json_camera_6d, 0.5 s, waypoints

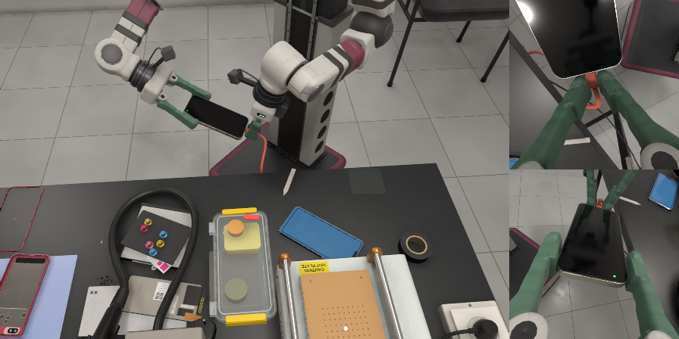R -129 -138 939, 83 49 28, -26 77 -58, 71. L -3 -89 945, -27 52 81, 27 -77 58, 9. Camera 755, 0 -61 -79
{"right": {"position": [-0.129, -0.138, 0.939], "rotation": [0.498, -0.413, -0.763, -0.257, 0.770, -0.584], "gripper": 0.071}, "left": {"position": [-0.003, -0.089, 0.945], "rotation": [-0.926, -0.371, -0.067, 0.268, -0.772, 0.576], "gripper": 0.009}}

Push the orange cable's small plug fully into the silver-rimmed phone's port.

{"right": {"position": [-0.125, -0.136, 0.939], "rotation": [0.492, -0.416, -0.765, -0.258, 0.769, -0.584], "gripper": 0.062}, "left": {"position": [-0.011, -0.094, 0.943], "rotation": [-0.921, -0.383, -0.075, 0.275, -0.773, 0.572], "gripper": 0.000}}
